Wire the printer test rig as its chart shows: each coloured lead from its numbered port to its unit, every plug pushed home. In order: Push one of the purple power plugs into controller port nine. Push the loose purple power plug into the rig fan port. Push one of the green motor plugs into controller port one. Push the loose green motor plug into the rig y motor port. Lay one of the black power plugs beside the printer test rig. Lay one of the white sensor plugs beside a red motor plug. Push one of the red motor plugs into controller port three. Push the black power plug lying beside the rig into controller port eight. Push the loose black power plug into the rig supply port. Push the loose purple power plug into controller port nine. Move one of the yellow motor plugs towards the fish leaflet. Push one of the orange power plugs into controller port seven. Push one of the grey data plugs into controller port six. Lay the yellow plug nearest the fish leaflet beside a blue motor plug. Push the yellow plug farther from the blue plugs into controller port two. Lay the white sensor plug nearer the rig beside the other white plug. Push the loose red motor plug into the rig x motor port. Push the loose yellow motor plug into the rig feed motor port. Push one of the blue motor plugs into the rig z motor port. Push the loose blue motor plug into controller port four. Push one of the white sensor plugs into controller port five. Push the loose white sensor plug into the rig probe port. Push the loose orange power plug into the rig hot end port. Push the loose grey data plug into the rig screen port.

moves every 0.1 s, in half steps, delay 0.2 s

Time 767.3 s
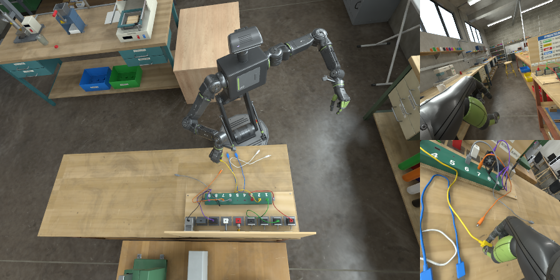C563 R461859389509598519444520420000t515537624i516557625m507545562r490543556l478542551e413829448 L644816444475579443464547581020t515478624i515429626m507457574r490460566l479461560e633779564

R482502498521528486500e485468483
R482502498521528486500e482466486
R482504500520528484500e477466491
R482506498518528481500e477466495
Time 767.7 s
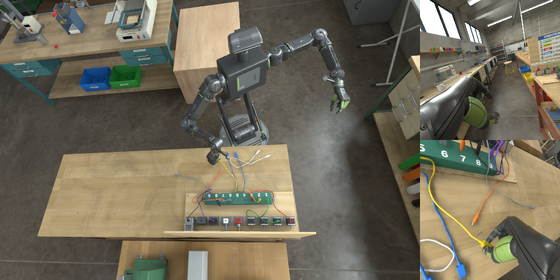C563 R458860389524592531432539438000t516537624i516557625m507545562r490543556l478542551e412823444 L644816444475579443464547581020t515478624i515429626m507457574r490460566l479461560e633779564

R482506500519528479500e476466499
R484508501517528479500e475464501
R487512501515528479500e476472505
R489512502513528476500
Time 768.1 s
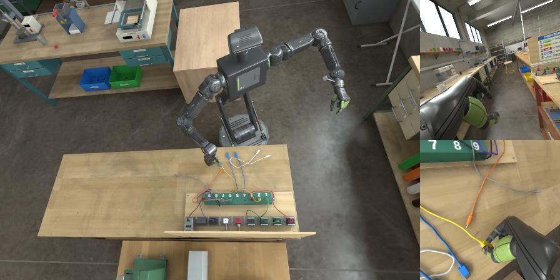C563 R455861389546581537428558463000t516537624i516557625m507545562r490543556l478542551e405814442 L644816444475579443464547581020t515478624i515429626m507457574r490460566l479461560e633779564

R491514502513528476500
R493514503511526478500
R495512503505516485500
R498510502
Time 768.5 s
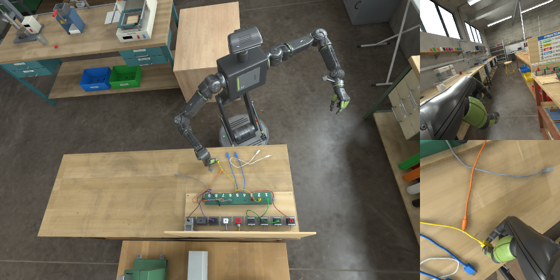C563 R455864389566568533433573484000t516537624i516557625m507545562r490543556l478542551e403813445 L644816444475579443464547581020t515478624i515429626m507457574r490460566l479461560e633779564

hold
R500502502
hold
hold
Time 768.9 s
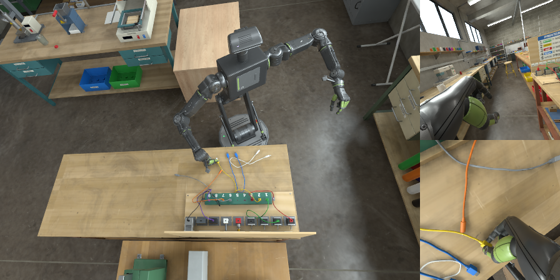C563 R455866389568566531435575486000t516537624i516557625m507545562r490543556l478542551e402814446 L644816444475579443464547581020t515478624i515429626m507457574r490460566l479461560e633779564

hold
hold
hold
hold
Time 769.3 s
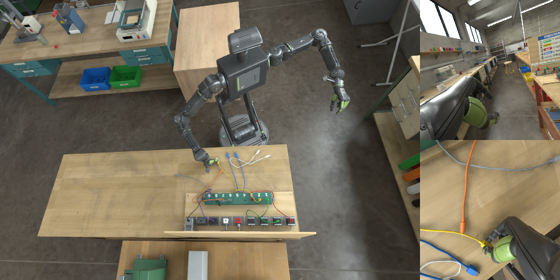C563 R454866389568566531435574485000t516537624i516557625m507545562r490543556l478542551e402814446 L644816444475579443464547581020t515478624i515429626m507457574r490460566l479461560e633779564

hold
Rt503521492i504479491
Rt501511497i502490497
Rt500499500i500501500
Rt500498500i500502500
Rt500496500i499504500
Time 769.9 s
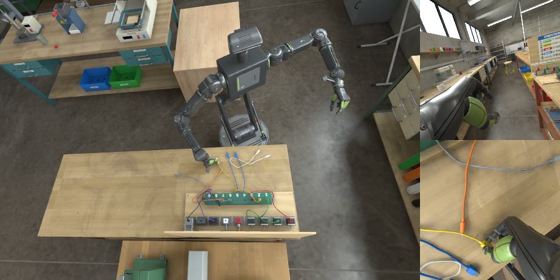C563 R454866389568566531435574485001t515536625i516558626m507545562r490543556l478542551e402814446 L644816444475579443464547581020t515478624i515429626m507457574r490460566l479461560e633779564

Rt500495500i499505500m500499503r500498502l500499502
Rm500499504r500497504l500499503
Rt500498500i500502500m500499508r500498507l501497504
Ri500501500l501499505
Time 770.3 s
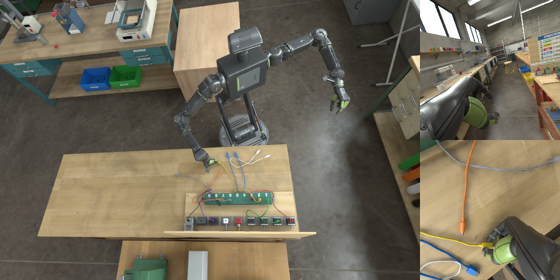C563 R454866389568566531435574485007t515531625i515563626m507544564r490542557l478541552e402814446 L644816444475579443464547581020t515478624i515429626m507457574r490460566l479461560e633779564

R498498500r500499503
R496496499m500500502r500500502l500500503
R492496498m500500502r500500502
R488494498m500500502r500500502l500500502
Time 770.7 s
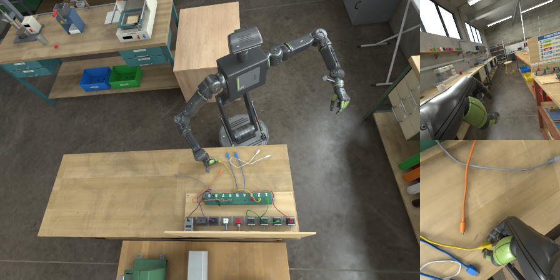C563 R454866389568566531435574485008t515530625i515563626m507544571r490540563l479540557e402814446 L644816444475579443464547581020t515478624i515429626m507457574r490460566l479461560e633779564

R485494495m499500502r500500502
R481492494m499500502
R477486491
R473480490m500500501
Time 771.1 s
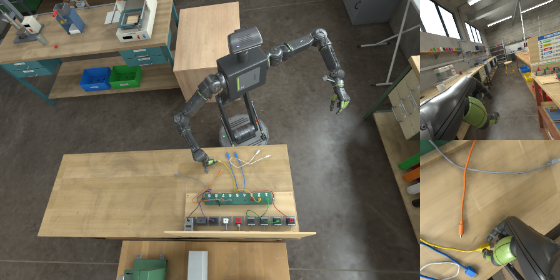C563 R452865388568566531435574486009t515530625i515564626m507543573r490540566l478539559e402813446 L644816444475579443464547581020t515478624i515429626m507457574r490460566l479461560e633779564

R472470488
R470460488
R479466494
R490484498
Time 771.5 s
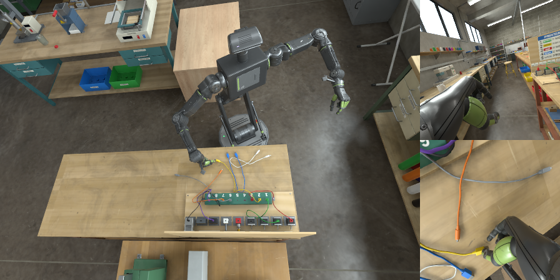C563 R447861385568566531435574485008t515530625i515564626m506543574r490540566l478539559e401810446 L644816444475579443464547581020t515478624i515429626m507457574r490460566l479461560e633779564

R498496502
hold
hold
R504492499499496504500
R511482494494490509500
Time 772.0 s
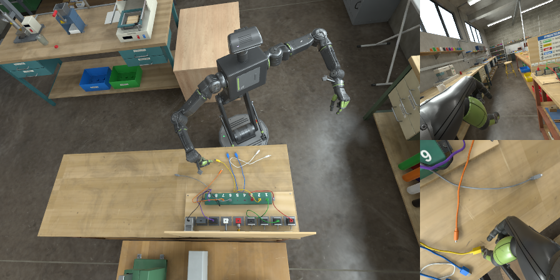C563 R444857384568566531435574485008t515530625i515564626m506543574r490540566l478539559e400808445 L644816444475579443464547581020t515478624i515429626m507457574r490460566l479461560e633779564

R516474491489484514500
R518472492486478518500
R518470492481474521500
R516470491479472520500
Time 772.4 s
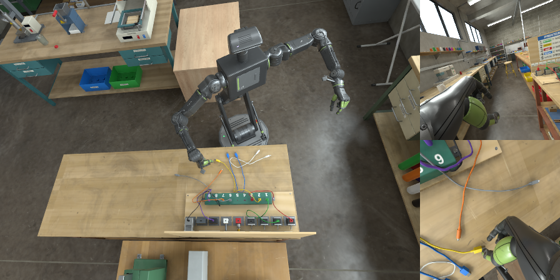C563 R446854383560573533431568476008t515530625i515564626m506543574r490540566l478539559e402808442 L644816444475579443464547581020t515478624i515429626m507457574r490460566l479461560e633779564

R516472491478472518500
R518472493476472516500
R516472493477472514500
R516472493477472512500
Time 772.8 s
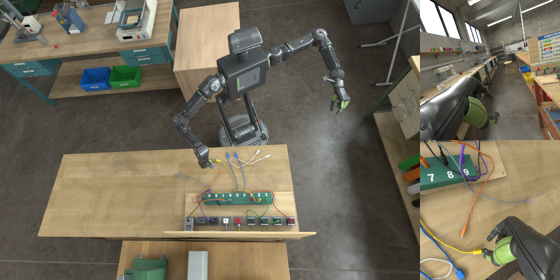C563 R450848380542585531430552452008t515530625i515564626m506543574r490540566l478539559e403806440 L644816444475579443464547581020t515478624i515429626m507457574r490460566l479461560e633779564

R516472493476472509500
R516474493474472507500
R516474493474472505500
R515474495474472505500
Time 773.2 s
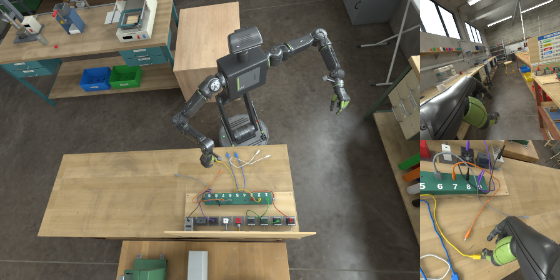C563 R452843378530592524437538432008t515530625i515564626m506543574r490540566l478539559e402804440 L644816444475579443464547581020t515478624i515429626m507457574r490460566l479461560e633779564

R513474495473472503500
R513474495473472501500
R513472495474470499500
R513474495474470497500
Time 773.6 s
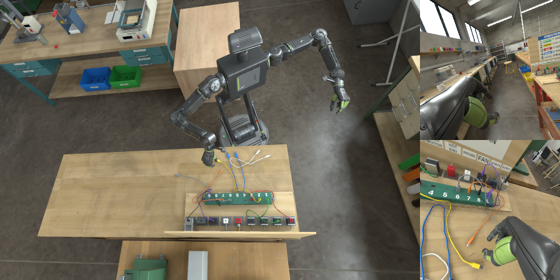C563 R455838376522597511452521415008t515530625i515564626m506543574r490540566l478539559e399801442 L644816444475579443464547581020t515478624i515429626m507457574r490460566l479461560e633779564

R512474492474470497500
R512474492477470495500
R511474494477470493500
R513476495475470491500
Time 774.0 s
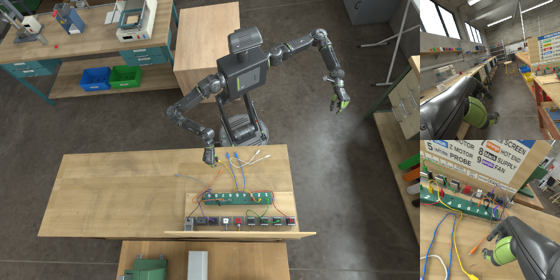C563 R458833374522597497473503404008t515530625i515564626m506543574r490540566l478539559e393793447 L644816444475579443464547581020t515478624i515429626m507457574r490460566l479461560e633779564

R513474495475470491500
R513474495478470489500e499418514
R512474492480470488500
R508476491480470488500
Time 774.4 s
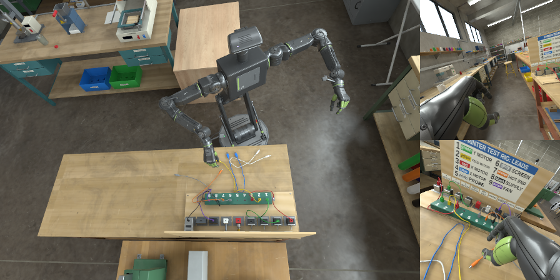C563 R462827372530594484497485401008t515530625i515564626m506543574r490540566l478539559e390769452 L644816444475579443464547581020t515478624i515429626m507457574r490460566l479461560e633779564

R508476491480468488500
R510474492480468486500
R510476492481470484500
R510476490481470484500
